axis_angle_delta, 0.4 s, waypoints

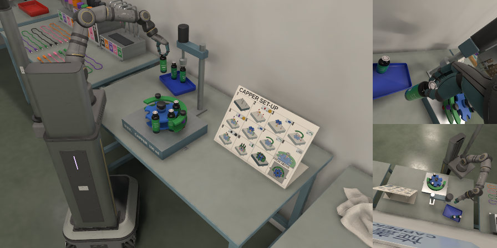R 343 -412 260, 0 0 -100, -48 -88 0, 17, tips 13 23 104, 20 52 105, 5 53 105. Base. Camera -1281 -448 1082, 77 -5 -63, -5 -100 1

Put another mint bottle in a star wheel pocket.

position: -11.7 2.4 2.8; rotation: 0.01 0.01 -1.00 27.8; gripper: 0.2; thumb: 0.1 1.3 -0.3; index: 0.0 -0.6 -0.2; middle: 0.0 -0.6 -0.2
base: 0.0 0.0 0.0
